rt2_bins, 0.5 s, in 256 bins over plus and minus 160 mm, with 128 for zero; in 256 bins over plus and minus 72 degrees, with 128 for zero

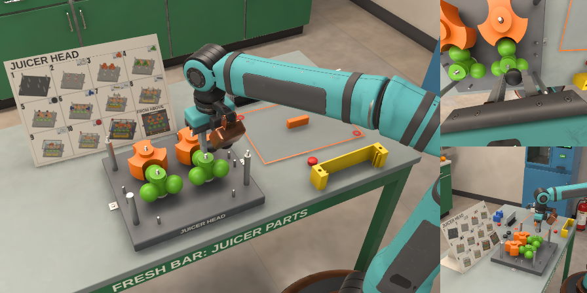R 468 228 151, 0 -1 -100, 8 -100 1, 32. Base. Camera -253 559 884, 66 -32 -68, -45 -89 -1

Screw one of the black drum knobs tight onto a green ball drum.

0 132 134 122 128 128 135 216 128 128 128
